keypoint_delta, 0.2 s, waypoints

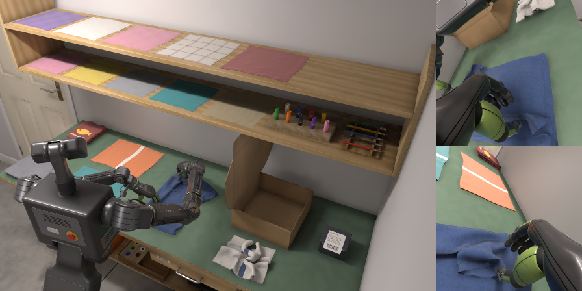R -195 1321 1561, -13 97 22, -49 -26 83, 36, tips 15 21 124, 21 73 126, 4 72 125, -13 73 122, -28 75 109. L -340 1314 1326, 2 100 -1, -100 2 -4, 31, tips 15 -24 124, 21 -69 125, 4 -69 125, -13 -70 122, -27 -72 109. Base. Camera 1384, 0 58 82, 100 0 0

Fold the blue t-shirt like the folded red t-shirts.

R504475496503500494507507487t500500500i500500500m500501500r500500500l500500500 L498471503498501495506499503t500501500i500500500m500500500r500499500l500498500 B500500500
